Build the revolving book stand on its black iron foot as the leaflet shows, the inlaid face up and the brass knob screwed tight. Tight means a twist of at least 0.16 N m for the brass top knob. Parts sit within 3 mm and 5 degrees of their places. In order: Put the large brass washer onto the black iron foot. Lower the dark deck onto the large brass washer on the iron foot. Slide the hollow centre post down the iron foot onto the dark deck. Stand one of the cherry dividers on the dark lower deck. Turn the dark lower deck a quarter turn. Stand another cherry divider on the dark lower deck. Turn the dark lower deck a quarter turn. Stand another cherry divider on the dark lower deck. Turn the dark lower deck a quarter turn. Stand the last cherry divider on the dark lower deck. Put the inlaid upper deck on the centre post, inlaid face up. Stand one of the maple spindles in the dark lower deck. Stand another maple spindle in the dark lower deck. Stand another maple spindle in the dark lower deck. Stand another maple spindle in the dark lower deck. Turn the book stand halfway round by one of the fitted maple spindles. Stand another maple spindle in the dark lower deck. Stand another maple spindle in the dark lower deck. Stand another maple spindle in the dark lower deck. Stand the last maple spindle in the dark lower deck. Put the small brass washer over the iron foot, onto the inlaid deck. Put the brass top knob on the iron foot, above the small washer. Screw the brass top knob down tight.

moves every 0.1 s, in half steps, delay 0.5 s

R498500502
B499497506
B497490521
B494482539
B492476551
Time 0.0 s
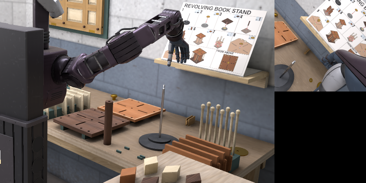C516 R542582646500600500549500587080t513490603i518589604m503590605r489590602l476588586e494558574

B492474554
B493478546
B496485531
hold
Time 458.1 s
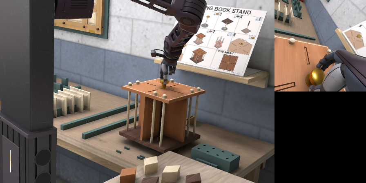C516 R535607666500600500489500599040t513513605i520566605m506566605r492534552l482533547e546523591

R496498498500456500500l501499502
R496498500500454500500t500505500i500495500m500495500
R496500502500430500500l500500501e489520537
R496500500500408500500t500505500i500495500m500495500
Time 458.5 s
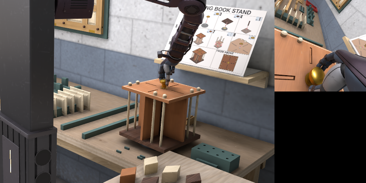C516 R536607666501600500465500594040t513513605i520566605m506566605r492533554l481533548e546522594

R496498500500424500500t500505500i499500500m500500499
R496498500500460500500t500504499i499498499m500498499r500500499
R498500498500492500500t499509498i499496499m500496499r500500498l500500499
R498500498500512498500t499512497i500493499m500494499r500500497l501500498
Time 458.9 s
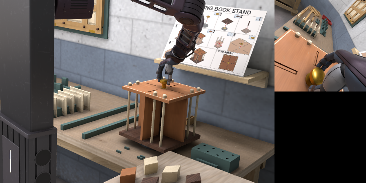C516 R536607666500600500438500578036t513515605i520563605m506564605r492533556l482532550e544529595

R498500500500548498500
R498500500500582498500m500493498r500500497l501500498
R498498500500586500500l500500498e517470451
R498498500500566500500r500500498
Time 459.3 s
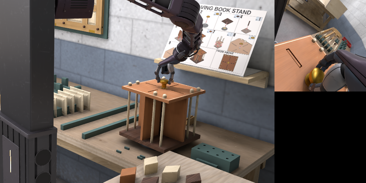C516 R535607666500600500412500547033t514517605i520562605m505562605r492533555l482533550e542531602

R498500502500550500500t502511498r500500498l500500498
R498500502500542500500
R500500500500542500500r500500498l500501498
R498500500500540500500e507454520
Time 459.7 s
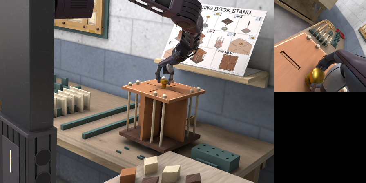C516 R535607666501600500434501575031t512518604i521561605m506562605r492533552l483533547e544528594

R496500500500536500500
R496500500500532502500r500501499l500501499
R498500500500530500500
R498498500500530500500t503512498m499494499r500501499l500501499
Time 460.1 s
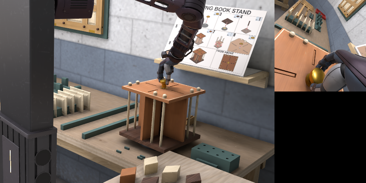C516 R535607666500600500463500593031t512517604i521561605m506562605r492533550l482533545e546521594

R498498500500532498500
R498500500500532498500
R500500500500532500500r500501499
R498500500500550500500
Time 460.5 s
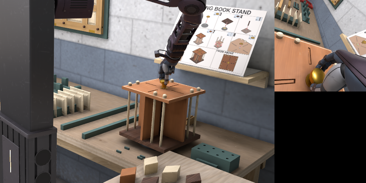C516 R535607666499600500485500599031t511517604i520561605m506562605r492534549l482534544e546522591

R498500500500580500500
R498500500500606498500e466572502
R498500500500616498500t502511498r499501500
R498500500500592498500t500505499i499497499m500497499r500501500
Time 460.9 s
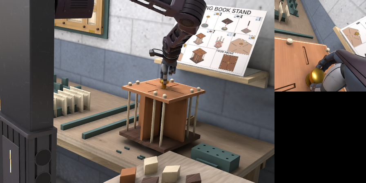C516 R535607666500600500506500600031t513517604i520561605m505562605r492534548l482535543e543530585

R498500500500552498500t499500500i499500500m500501500r500499500
R498500500500492500500t499498500i500502500m500503500r500499500
R498500500500434500500t500496500i500504500m500504500e522462472
R498500498500396500500t500497500
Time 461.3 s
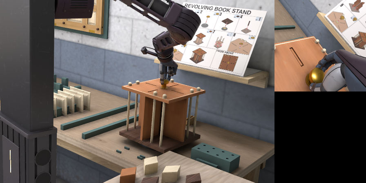C516 R535607666499600499558501582031t513518604i521561605m505562605r492535547l482535543e537543586

R496500500500380500500
R498498502500398500500r500500502l500500502e534426504
R498496504502432500500
R498496502502458500500r500499504l500498504
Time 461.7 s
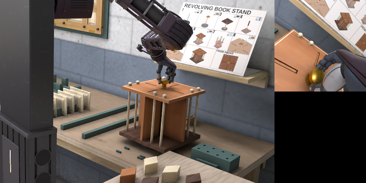C516 R535607666500600500574500567035t513515605i520563605m505563605r492535547l482535543e537544586

R496498500500468502500l500499502
R496498500500470502500l501498503
R496498500500470502500r500500502l501499503
R498498500500470500500
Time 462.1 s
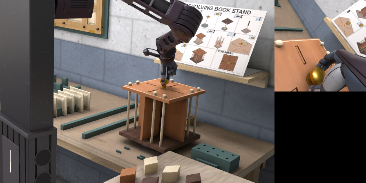C516 R535607666501600499514501599040t513513605i520566605m505566605r492535548l482535544e543531585

R498498500500470500500r500500502
R502500502500468498500r500500502l500500501
R502498502500464498500
R496500498498458500500r500500502
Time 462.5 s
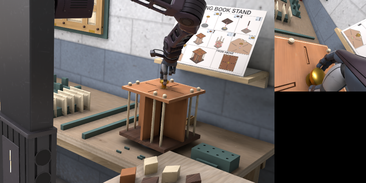C516 R535607666500600500492500600040t513513605i520566605m505566605r492534552l482533547e545524590

R496498496500456500500r500500501
R496498500500456500500
R496498502500452500500t500505500i500495500m500495500
R496500502500428500500e489526537
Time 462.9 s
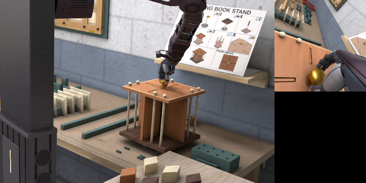C516 R536607666501600500471500596040t513513605i520566605m505566605r492534554l482533550e546519595

R496500500500408500500t500505500i500495500m500495500
R496498500500426500500t500505500i499500500m501500500
R496498500500462500500t500504499i499498500m500498499
R498498498500494500500t500509498i499496499m500496498r500500498l500500499
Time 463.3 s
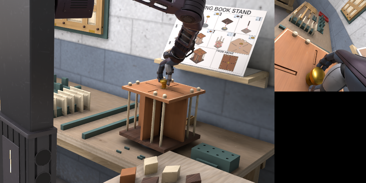C516 R536607666500600500445500583040t513513605i520565605m505566605r492534555l482533550e544527594

R496500498500514500500t499512497i500494499m500494498l501500498
R498500500500552498500i500494499r500500497e511486461
R498500500500586498500t500512498i500494499m500493499l501500498
R498498500500586500500r500500498l501500498
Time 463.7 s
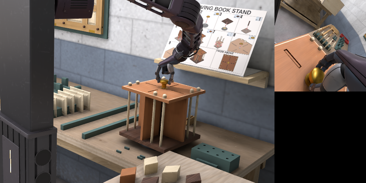C516 R535607666500600500412500548033t514516605i520563605m505562606r492534555l482533550e542531602

R498498500502566502500r500500498l500500498
R498500502500550500500e512462493
R498500502500546498500t503511498r500500498l500500498
R498500502500544500500
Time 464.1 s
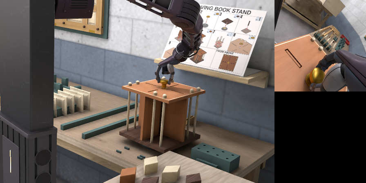C516 R536607666501600500423501564031t512518604i520562605m506562605r492534553l483533548e544529596

R494500498500538502500r500500498l500501498e505468514
R494500498500532502500
R496500500500530500500
R498500500500528500500t503512497r500501499l500501499
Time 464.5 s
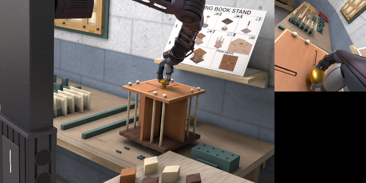C516 R535607666500600500458500591031t512518604i521561605m505562606r492533551l482533546e546521594

R498500500500528500500
R498500500500528500500
R498500500500528498500
R498500500500528498500r499501499l500501500
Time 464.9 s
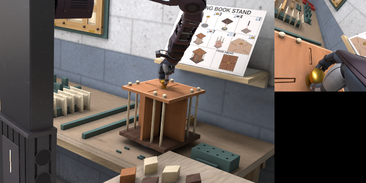C516 R535607666500600500482500598031t512517604i520561605m505561606r492533549l482534544e546520593

R498500500498534500500
R498500500498564500500
R498500500500596500500
R498500500502614498500e463574513
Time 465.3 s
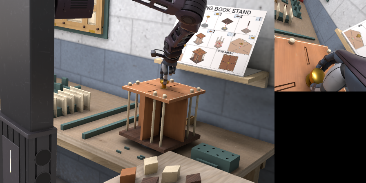C516 R535607666500600500500500600031t512517604i520561605m505561606r492534548l482534543e544528587

R498498500502608498500
R498498500500570498500
R498498500500530500500
hold
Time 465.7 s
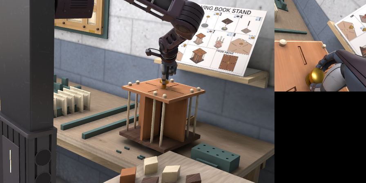C516 R535607666500600499532501595031t513517604i520561605m505561606r491535547l482535543e540538583

hold
R498500500498498500500t501509499i499496500m500496499r500501500
R498500500498494500500t500502500i500499500m500499500r500501500
R496500500500490500500t500499500i500501500m500501500r500499500
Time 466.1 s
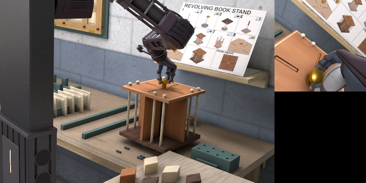C516 R535607666500600500579500561031t513517604i521561605m505561606r491535547l482535543e535547588

R496500500500482500500t500497500i500503500m500504500r500499500
R496500500500444500500t500497500i500503500
R496500500498404500500e532442470
R498500498500380500500t499499500m500502500r500500501l500500501
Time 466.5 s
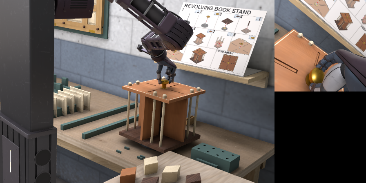C516 R535607666500600500580500561032t514517604i520561605m505561606r491536547l482535543e535547588

R498498498500384500500t499506500i499495500m500494500r500499508l501497507
R502496502502422500500t499506500m500494500e530428522
R502494504502464500500i499500500m500499499
Rt500503499i500497499m500497498
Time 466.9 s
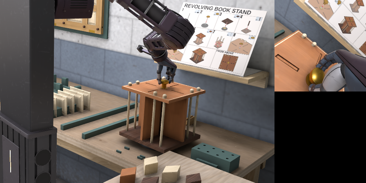C516 R535607666500600499562501579038t514514604i521564605m505565606r491535547l482535543e538541584

Rt500517496i499492498m500493497r500500499l500501499
Rt501527492i499486497m500486496r500500497l500500498
R498498500500502500500t502530489i498484496m499484495
R498498500500512500500r500500498l501500498
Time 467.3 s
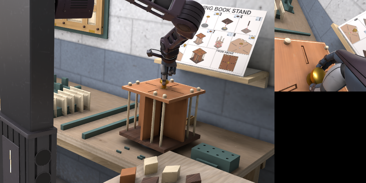C516 R535607666501600499502501600033t513516605i520563606m505563606r492534554l482532549e544529587

R498500500500526500500t502530489i498484496m499484495r500500498l501501498
R498500500500536500500r500500498
R498498500500538500500r500500498l500500498
R498500500500528500500
